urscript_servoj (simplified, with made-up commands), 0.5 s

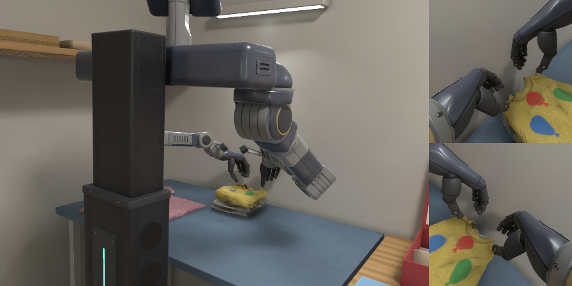R joints 2 56 -64 60 24 -41 39, 652 107 114, 23 24 -94, 88 36 30, 35, tips 15 22 124, 21 72 125, 4 72 125, -13 73 121, -28 74 109. L joints 53 63 -87 74 72 -30 -1, 647 214 111, 24 -23 -94, -90 30 -31, 35, tips 15 -22 125, 21 -72 125, 4 -72 125, -12 -73 122, -28 -75 109. Torso joints 581. Base. Camera -599 -613 484, 78 61 -16, 62 -78 4
right: servoj([0.0282, 0.9850, -1.1092, 1.0482, 0.4168, -0.7237, 0.6860])
right: rq_move(161)
right: set_thumb([0.015, 0.022, 0.124])
right: set_index([0.021, 0.072, 0.125])
right: set_middle([0.004, 0.072, 0.125])
right: set_ring([-0.013, 0.073, 0.121])
right: set_little([-0.028, 0.074, 0.109])
left: servoj([0.9267, 1.1044, -1.5197, 1.2936, 1.2586, -0.5284, -0.0173])
left: rq_move(161)
left: set_thumb([0.015, -0.022, 0.125])
left: set_index([0.021, -0.072, 0.125])
left: set_middle([0.004, -0.072, 0.125])
left: set_ring([-0.012, -0.073, 0.122])
left: set_little([-0.028, -0.075, 0.109])
set_torso([0.581])
set_base([0.000, 0.000, 0.0000])

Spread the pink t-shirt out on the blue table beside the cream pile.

right: servoj([0.1557, 0.9995, -1.1422, 1.2818, 0.5249, -0.9166, 0.5833])
right: rq_move(160)
right: set_little([-0.028, 0.075, 0.109])
left: servoj([1.0049, 1.1920, -1.5080, 1.3993, 1.2599, -0.6569, 0.0306])
left: set_middle([0.004, -0.073, 0.125])
set_torso([0.582])
